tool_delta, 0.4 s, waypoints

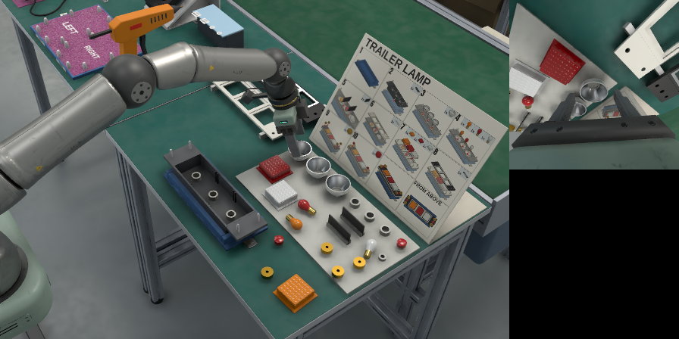R 113 1029 1138, 29 96 -5, 16 0 99, 72. Base. Camera 1089, 1 70 71, 100 -1 0

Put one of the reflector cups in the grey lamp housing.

R499500516 B500500500
